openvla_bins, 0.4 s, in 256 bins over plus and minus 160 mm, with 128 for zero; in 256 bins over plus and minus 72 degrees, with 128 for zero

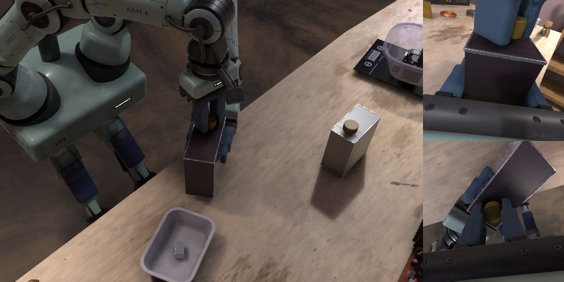R -5 -40 833, -1 67 74, -79 45 -42, 26. L -10 22 873, -20 79 -57, -98 -16 13, 60. Camera 724, 1 -67 -74

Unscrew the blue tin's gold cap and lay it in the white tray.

128 125 123 128 129 129 0 128 128 128 128 128 128 136
